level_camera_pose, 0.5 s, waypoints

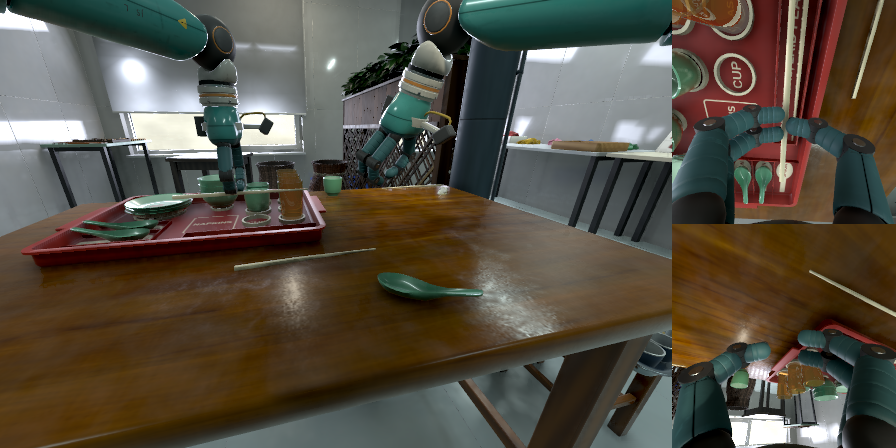R 82 89 467, -26 92 28, -73 1 -69, 27, tips 0 -22 129, 12 22 131, -12 22 130. L -190 113 465, 1 100 1, 25 0 -97, 1, tips 0 10 129, 12 -7 130, -12 -7 130. Base. Head 0 21. Camera 956, 0 35 94, 100 0 0
R520522367474592528427501431027t500500500i500500500m500500500 L453528366501600501525500403001t500500500i500500500m500500500 B500500500 E500500

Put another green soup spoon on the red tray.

L453528366501600501525500403000t500498499i500501499m500501499 B491509466
